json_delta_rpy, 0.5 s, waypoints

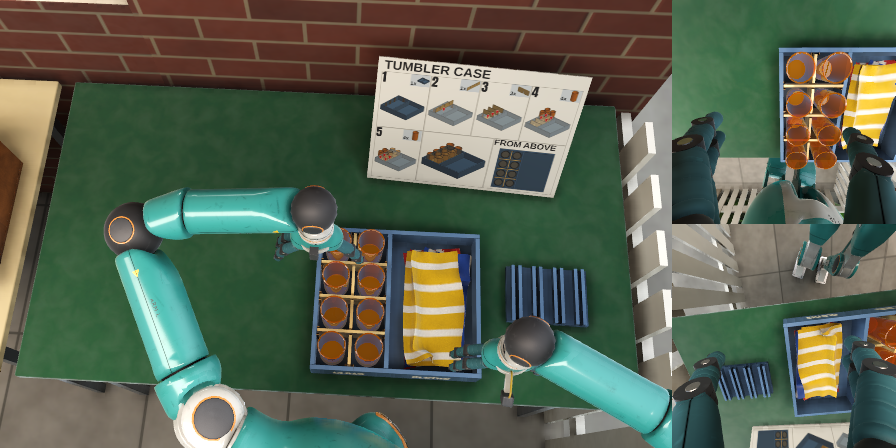R 354 -167 207, 0 0 -100, -28 96 0, 126, tips 0 -75 145, 12 74 147, -12 74 147. L 415 204 224, 0 0 -100, 29 -96 0, 126, tips 0 75 146, 12 -74 146, -12 -74 146. Base. Camera 81 13 1461, 31 14 -94, 39 -92 -1

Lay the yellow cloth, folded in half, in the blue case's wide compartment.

{"right": {"position": {"x": -10.1, "y": -47.3, "z": 16.7}, "rotation": {"roll": -0.1, "pitch": 0.2, "yaw": -3.0}, "thumb": {"thumb_x": 0.0, "thumb_y": -0.8, "thumb_z": 0.3}, "index": {"index_x": 0.0, "index_y": -0.2, "index_z": 0.2}, "middle": {"middle_x": 0.0, "middle_y": -0.2, "middle_z": 0.2}}, "left": {"position": {"x": -66.8, "y": 86.5, "z": 4.4}, "rotation": {"roll": -0.3, "pitch": 0.2, "yaw": -3.7}, "thumb": {"thumb_x": 0.0, "thumb_y": -0.1, "thumb_z": 0.1}, "index": {"index_x": 0.0, "index_y": 0.8, "index_z": 0.1}, "middle": {"middle_x": 0.0, "middle_y": 0.6, "middle_z": 0.1}}, "base": {"forward": -0.1, "left": 0.1, "turn_left": 0.0}}
